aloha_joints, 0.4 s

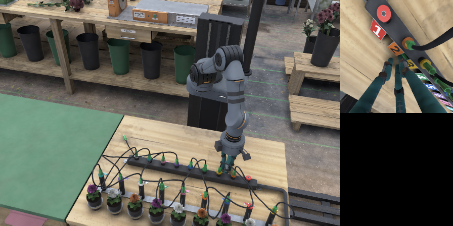R joints -2 -36 40 114 -8 30 114, 485 222 816, 0 0 -100, 99 14 0, 20. Torso joints 733. Base. Camera 1415 286 1861, -73 -27 -63, -36 93 2
[-0.042, -0.634, 0.705, 1.991, -0.135, 0.520, 1.981, 0.16, 0.733, 0.000, 0.000, 0.000]

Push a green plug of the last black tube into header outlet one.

[-0.043, -0.632, 0.707, 1.988, -0.137, 0.520, 1.981, 0.16, 0.733, 0.000, 0.000, -0.001]
